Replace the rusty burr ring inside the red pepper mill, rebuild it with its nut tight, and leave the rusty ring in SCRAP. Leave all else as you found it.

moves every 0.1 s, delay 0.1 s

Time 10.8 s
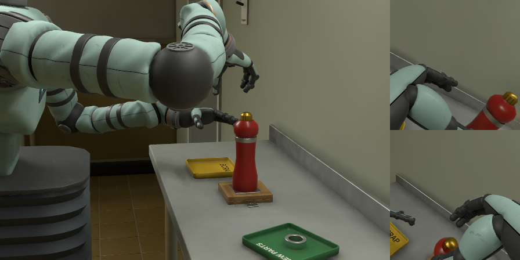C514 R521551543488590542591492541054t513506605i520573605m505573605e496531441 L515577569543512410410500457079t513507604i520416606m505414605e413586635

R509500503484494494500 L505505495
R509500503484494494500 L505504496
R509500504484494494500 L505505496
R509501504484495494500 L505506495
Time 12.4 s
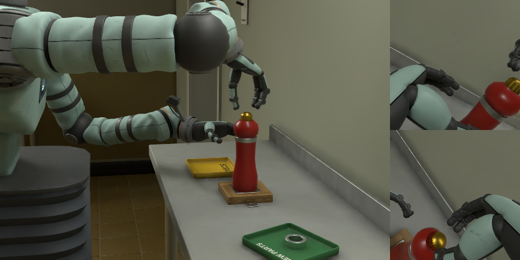C514 R529561545500600500593500537033t513516605i520561605m505561605e503520460 L523583558543512410410500457059t513496605i520425605m505424605e420592624

R498510500500520500500t500503499i500497499m500497499 L508501480t500490500i500503501m500505500
R498505500500532501500t501514497i499493499m500493498 L507501482t500499500i500503500m500502500
R499501500500544500500t500503500i500499500m500499500 L506500485t500492499i500506500m500504499
R499498500499549499500t500498501i500502501m500502501 L505500488t500504500i500501500m500499500
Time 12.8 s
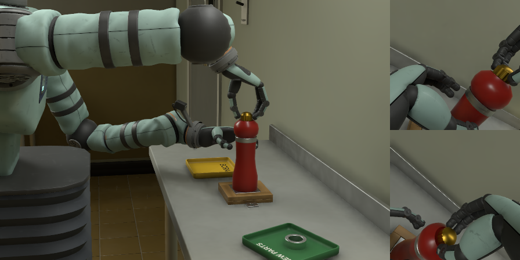C514 R529565545499600501600501496021t513523604i519556605m505556604e503518468 L527584550543512410410500457051t513491605i520427605m505428605e424594616

R499497500499549500500t500495501 L503500491m500499500
R497499501499547500500e482455552 L501499494t500505500
R497500500499544500500t500499500e467440562 Le502500499
R500495499501531499500e470457547
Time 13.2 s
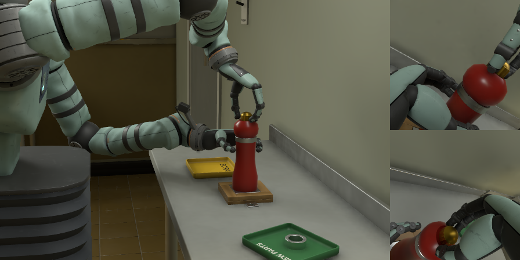C514 R529566545499600499572500431029t513519605i520560606m505560606e499502489 L529585546543512410410500457054t513494605i520428606m505427605e426595611

R501493500501513499500e486485520
hold
R500500497500500500500
hold
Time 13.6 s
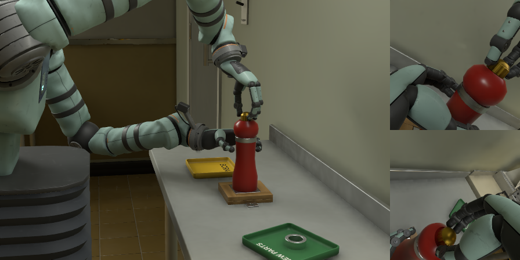C514 R529565545500600500557500418028t513519605i520560606m505560605e491490501 L529584546543512410410500457054t513494604i520428606m505427605e427595611

Rt500502500i500497500m500498500
R498498500500499500500t500506500i500493500m500495500
Rm500495500
R499498499500499500500t500505500i500493500m500494500
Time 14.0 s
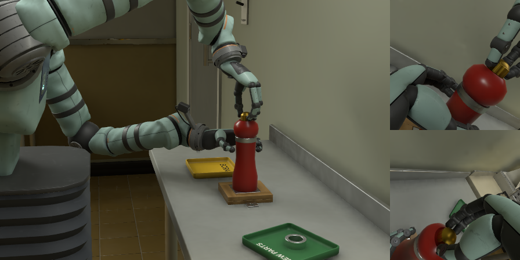C514 R529565545500600500557500418022t513522605i520556606m505557606e491490501 L529584546543512410410500457054t513494604i520428606m505427605e427595611

R499499499500498500500t500499500i500499499m500494500
R499499499500497500500t500507498i499494498m500497498
R499499499500495500500t501517495i499490497m500494497
R499499499500483500500t502522493i498488497m500493496
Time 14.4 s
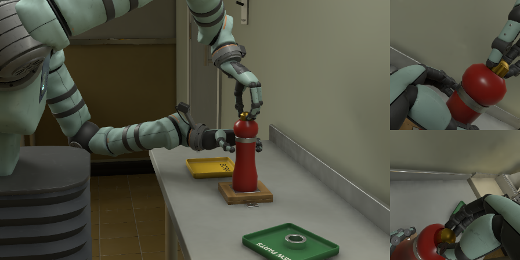C514 R529565545500600500560500420018t513523605i520554606m505554605e491490501 L529585546543512410410500457054t513494604i520428606m505427605e427595611

R499498499501468500500t501517494i499490497m500493497
R499498499501458500500t501517495i498490497m500492497
R499499499500452500500t501519493i498489496m500491496
R499498499500449500500t501521493i498488496m500490496
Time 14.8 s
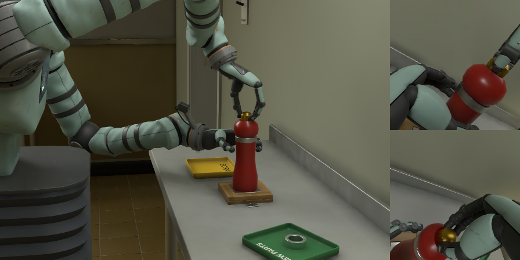C514 R529565545500600500592500460017t513524604i520553606m505554605e495490489 L529584546543512410410500457054t513494604i520428606m505427605e427595611

R499498499501449500500t502524491i498486495m499489495
R499499499501449500500
R499499499500449500500
R499498499500449500500
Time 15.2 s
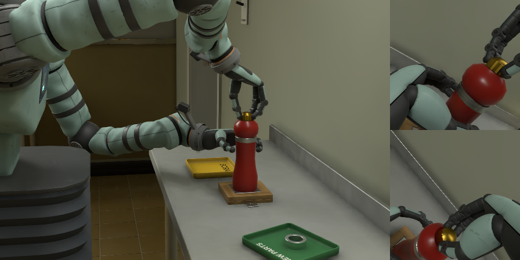C514 R529565545500600500593500537015t513525604i521553606m505553605e500499467 L529585546543512410410500457054t513494604i520428606m505427605e427595611

R499498499501449501500
R500499499501448501500
R501499500501448500500
R500499500500449501500
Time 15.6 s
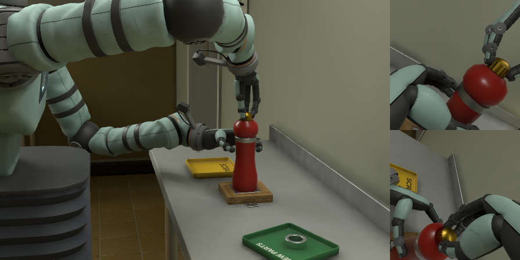C514 R529565544501600499539501592015t513525604i521553606m504553605e500509454 L529584546543512410410500457054t513494604i520428606m505427605e427595611

R499498500500449501500
R499498500501448501500
R499499501500448501500
R498498501500448500500
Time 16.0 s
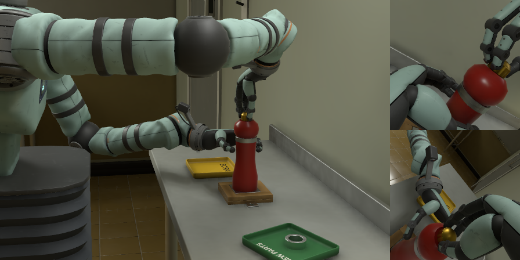C514 R530565544500600500463500593015t513525604i521553606m504553605e503522459 L529585546543512410410500457054t513494604i520428606m505427605e427595611

R498498501500449500500e501515557
R499498500500464500500
R498499500499485500500
Rt501519493i497488496m501492497
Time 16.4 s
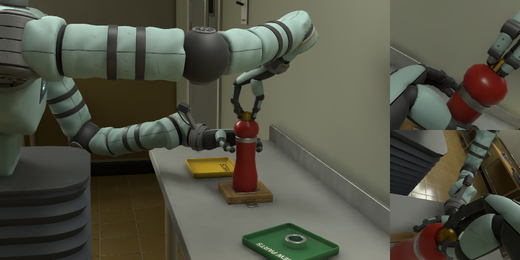C514 R530565545500600501416499554015t513525604i521553606m504553605e503527479 L529585546543512410410500457054t513494604i520428606m505427605e427596611

Rt501516494i497489496m501493497
R499498499
hold
Ri497490497
R498497499
